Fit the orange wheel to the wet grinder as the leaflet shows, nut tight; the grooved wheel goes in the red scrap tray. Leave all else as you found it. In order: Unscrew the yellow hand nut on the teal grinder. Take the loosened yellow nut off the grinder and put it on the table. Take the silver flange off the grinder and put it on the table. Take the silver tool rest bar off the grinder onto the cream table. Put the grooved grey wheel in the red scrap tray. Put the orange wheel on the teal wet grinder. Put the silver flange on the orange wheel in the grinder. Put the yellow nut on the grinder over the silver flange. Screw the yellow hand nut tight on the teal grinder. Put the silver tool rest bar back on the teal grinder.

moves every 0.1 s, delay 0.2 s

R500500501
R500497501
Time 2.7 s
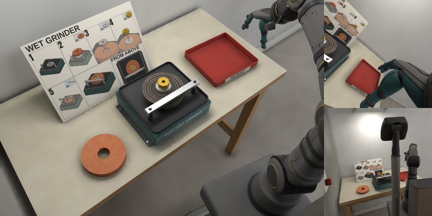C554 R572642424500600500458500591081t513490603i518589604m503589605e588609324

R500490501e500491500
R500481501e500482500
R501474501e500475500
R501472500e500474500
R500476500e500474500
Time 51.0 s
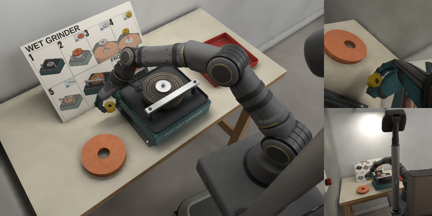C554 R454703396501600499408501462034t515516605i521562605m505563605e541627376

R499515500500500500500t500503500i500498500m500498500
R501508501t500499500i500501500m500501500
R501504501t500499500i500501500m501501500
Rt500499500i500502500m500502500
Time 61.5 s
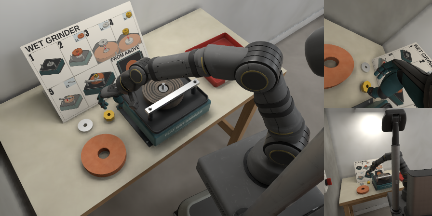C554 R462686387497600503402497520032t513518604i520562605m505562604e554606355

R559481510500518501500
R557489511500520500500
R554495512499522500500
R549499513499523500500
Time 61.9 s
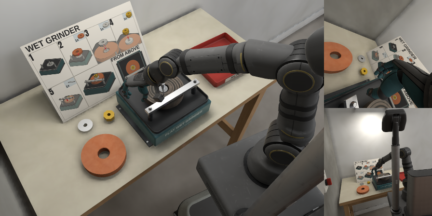C554 R482677389496600503407495536038t513514604i520564605m505564605e572598347

R544501513500523501500
R538502513501523501500
R533504512501521501500
R526507511500518500500
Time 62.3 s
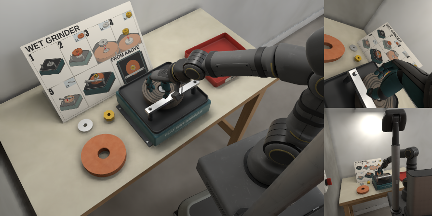C554 R499676393495600503420494559038t513514604i520564605m505564605e585597341

R519510508500514500500
R512514506500510500500
R507516503
R503516502
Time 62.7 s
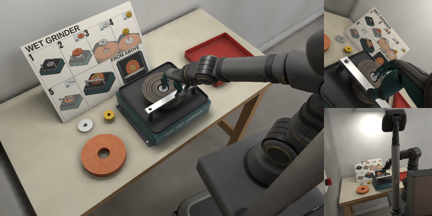C554 R509678397495600505435493576038t513514604i520564605m505564605e588597337

R501515501
R501511501
R501507501t500503500i500497500m500498500
R501504501t500508500i500491500m500492500
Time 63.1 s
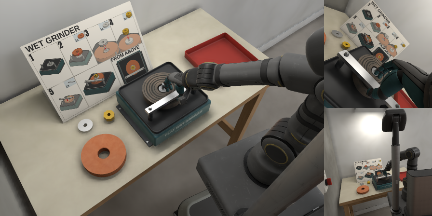C554 R510683398495600505439493579038t513514604i520564605m505564605e585597337

R500502501t500507500i500493500m500493500
R500501501t500511498i499495499m500495499
Rt499500500i500498500m500499500
Rt500502500i500496500m500496500
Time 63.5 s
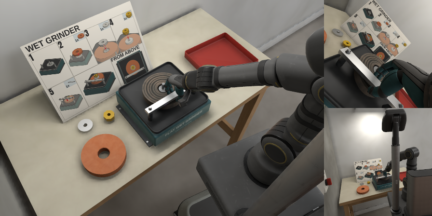C554 R511685398495600505439493579026t513520604i520558606m505558605e584597338

Rt500496501
Rt500503500i500498500m500499500
Rt502518494i499492497m500493497
Rt504532486i498485494m499487493
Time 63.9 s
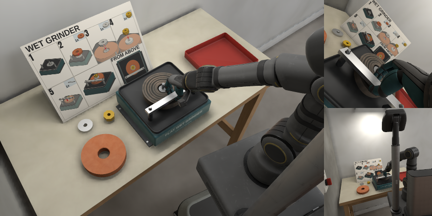C554 R510685398495600505439493579021t513521604i520555606m505555605e584597338

Rt504532485i498483493m499485493
Ri498482493m499484493
Rt503529487i497483494m500485494
R500498501t503527488i497484494m500486494
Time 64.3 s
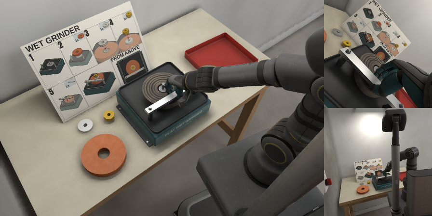C554 R511686398495600505439493579016t513525604i520554605m505554604e584597338

R500497501t502524490i497487495m500488495
R501493501t502521492i498489496m499491496
R501488500t502519494i498490497m499492497
R500484500t501517494i499491497
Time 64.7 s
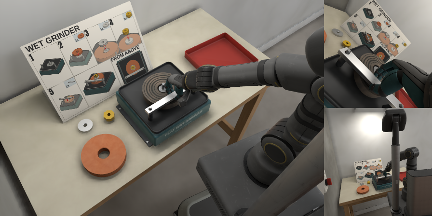C554 R510685398495600505439493579016t513525604i520553605m506554605e584597338

R500481500t501516495m500493497
R500483500t501515495
R501487500i499492497
R500492501
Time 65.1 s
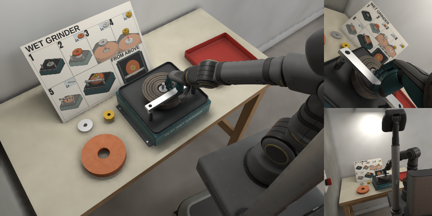C554 R511680398495600506439493579017t513524604i520554605m505554605e587597336

Rt502518494i499491497m499492497
R500498501t502520493i498489497m499491496
Rt502522492m499490496
Rm500490496
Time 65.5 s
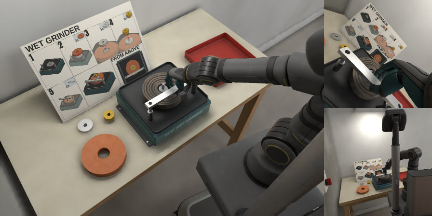C554 R511677398495600505439493579017t513524604i520554605m505554605e588597336

Rt502521492m500491496
R500498505t502520493
R500496511499500499500
R501495522498500498500t502519494i499490497m500492497
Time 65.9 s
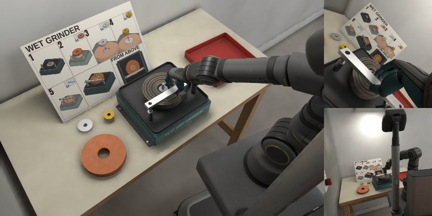C554 R511677398495600505439493579017t513525604i519554605m505554605e588597336

R501495533497500498500t501518494
R503497546497500497500
R504499556496500497500t501517494i499491497m499493497
R508502563496500496500t501516495
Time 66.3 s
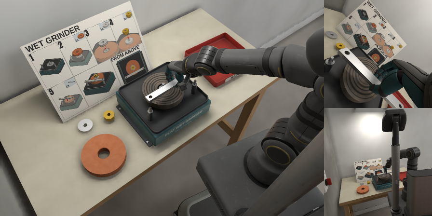C554 R511676405497600503439496579017t513524604i519554605m506554605e586597339

R512504565496500496500i499492497
R519506563497500497500
R525508559497500497500
R534510552498500498500t502518494i499491497
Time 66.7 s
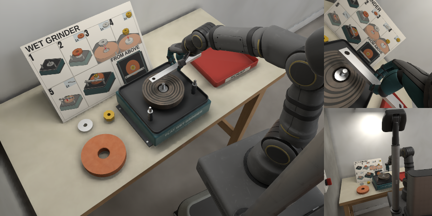C554 R513677426503600497439504579017t512524604i520554605m505554605e576598350

R542512544498500498500t502519493i499490497m500492497
R550514532t502520493
R555516520501500500500t502521493i499489497m500491497
R557520507502500501500t502520493m500491496
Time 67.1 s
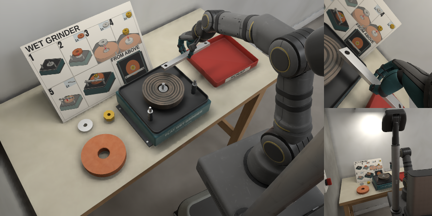C554 R525681444505600494439508579017t512524604i520554605m505554605e571601361

R558522497503500501500
R558525488503500501500t502518494i498490497
R557527482503500502500t502516495i498491497m499492497
R554529477504500502500t502515495i498492497m499493497
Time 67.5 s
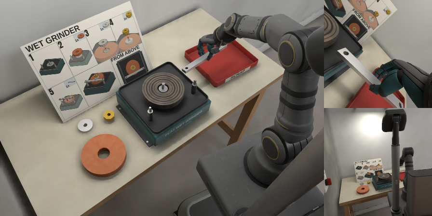C554 R545688446504600496439506579017t512525604i521553605m506554605e576601363

R552531474504500502500
R548533473504500502500t502514496
R544534473503500502500t502516495
R536535477503500502500t502519494i499490497m500492497
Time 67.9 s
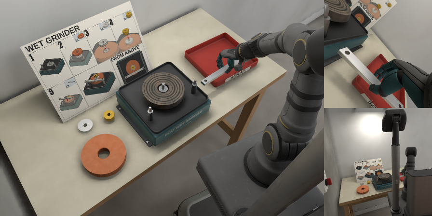C554 R564698439501600501439500579017t513524604i520554605m505554605e583600360

R528533482t502519493e507507517
R518529489
R510523494501499500500t501515496i499492498m500494498
R505516497t500505499i500497499m500498499
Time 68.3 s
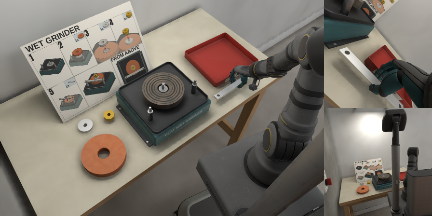C554 R576710431499600504439496579017t513524604i520554605m505554605e587601363

R502509499t500499500i500501500m499500500
R501504500t500499500m500501500
Rt500499500i500502500m500502500
Rt500498500i500502500m500503500
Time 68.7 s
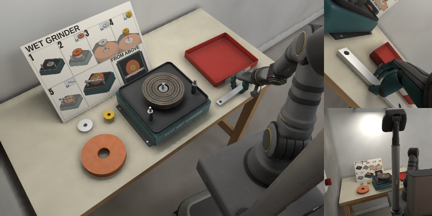C554 R577716430499600504439496579020t513522604i520555605m505555605e587603369

Rt500495500i500506500m500506500
Rt500491500i500508500m500508500
Rt500490500i500507500
R500500500t500492500
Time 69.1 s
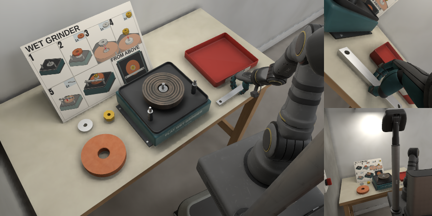C554 R578716430499600504439496579027t512519604i520559605m505560605e588603369

hold
hold
R500497500t501499500
R500493500
R500486500t500502500
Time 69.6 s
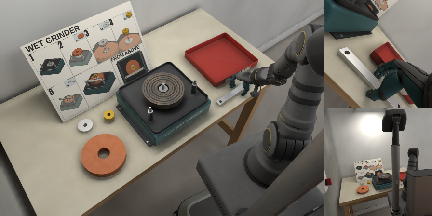C554 R577716430499600504439496579041t512511604i520564605m505564605e587603369

R499478500500499500500t500499500i500504500m500504500
R496471498501496501500t500494500i500510500m500510500
R493467495501493501500t500488500i500514500m500515500
R488468492502489502500t500489500i500512500
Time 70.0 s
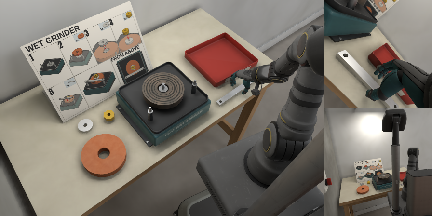C554 R577712430499600505438496579042t513511604i520565605m505565605e587602365

R483470490503485503500
R479474488503482504500
R477477487503480505500
R476479487503479506500
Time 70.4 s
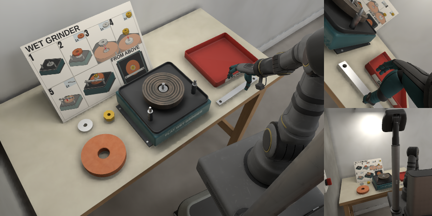C554 R574701427496600507430492571068t513499605i520580606m505580605e586599355

R475479488503478506500
R475479490503478506500
R475480491502478506500
R474480492502479506500
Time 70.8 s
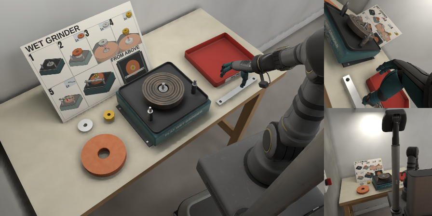C554 R565693423488599509415485551069t513498604i520580606m505580605e585598350

R473480492501478506500
R472480493501478507500
R473481495500478507500
R472483496500479507500
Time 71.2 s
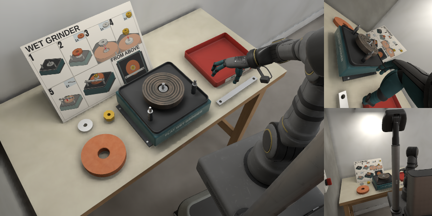C554 R556685419480598508406478527069t513498604i520580606m505580605e585598350

R471486497500479507500
R471490498500479507500
R471493499499479507500
R470496500499479506500
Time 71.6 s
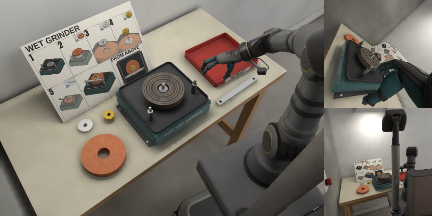C554 R546679417471596501404471502069t513498604i520581606m505580605e584599354

R470497501499479506500
R469497502498478506500
R469497503498478507500
R468498504497479507500
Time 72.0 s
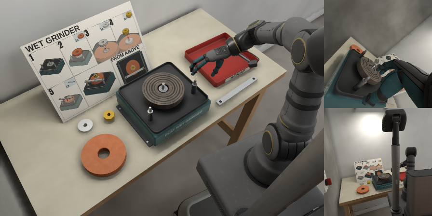C554 R534677416464593491410463476069t513498604i520581606m505580605e581602366

R467500505497479506500
R468502506497480505500
R469504506497481505500
R474507505497484504500
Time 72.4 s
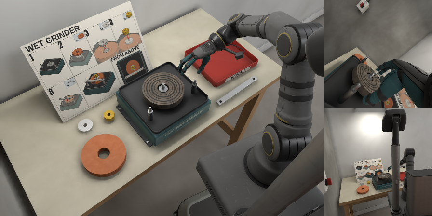C554 R524676417462590479421456457069t513498604i520581606m505580605e579607375

R480508504498487503500
R487509503499492502500
R493508502499496502500
R497505501
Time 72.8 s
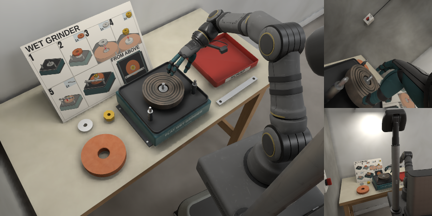C554 R514678419463587468433451443069t513498604i520581606m505580605e573616386

hold
R500500500500500500500
hold
hold
